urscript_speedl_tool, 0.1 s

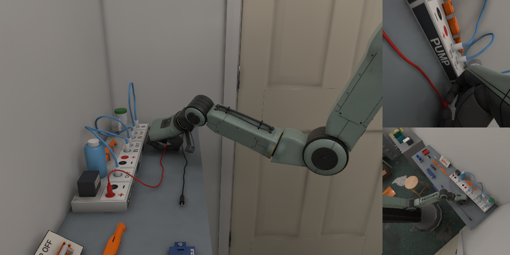R -90 464 967, 5 81 59, -98 -8 19, 0, tips 22 42 128, 24 69 130, 8 52 87, -14 48 77. Base. Camera 467, 0 37 93, 100 0 0

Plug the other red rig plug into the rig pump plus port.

speedl(in_tool([0.000, 0.000, 0.000, 0.00, 0.00, 0.00]), a=5)
rq_move(255)
set_thumb([-0.002, 0.012, 0.000])
set_index([0.001, -0.013, -0.001])
set_middle([0.000, -0.002, -0.015])
set_ring([0.000, 0.000, 0.000])
set_base([0.000, 0.000, 0.00])
